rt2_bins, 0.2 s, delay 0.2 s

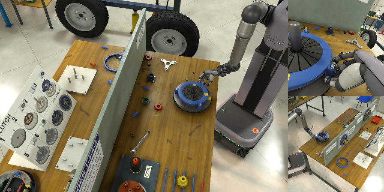R 467 -187 62, 53 0 -85, 0 -100 0, 13, tips 14 22 104, 24 57 105, 4 37 96, -8 36 48. Base. Camera 1463 281 1244, -46 -43 -78, -69 73 0

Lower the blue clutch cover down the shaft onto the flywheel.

0 128 128 128 128 128 128 115 127 128 129 127 124 129 130 135 128 128 128 128 128 128 128
